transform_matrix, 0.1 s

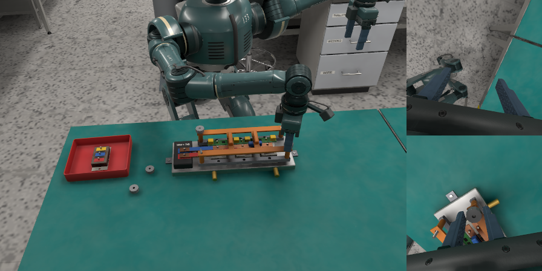R 556 -80 94, 0 1 -100, 69 -72 -1, 32. L 362 339 207, 0 -3 -100, 92 -38 1, 80. Base. Camera 1085 -616 780, -66 34 -67, 49 87 -4
right matrix: 0.722 0.692 0.000 0.556 0.692 -0.721 0.009 -0.080 0.007 -0.006 -1.000 0.094; gripper: 0.032
left matrix: 0.385 0.923 -0.001 0.362 0.923 -0.385 -0.029 0.339 -0.027 0.010 -1.000 0.207; gripper: 0.080
base: 0.000 0.000 0.000

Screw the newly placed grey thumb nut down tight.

right matrix: 0.262 0.965 0.004 0.556 0.965 -0.262 0.007 -0.079 0.008 0.002 -1.000 0.094
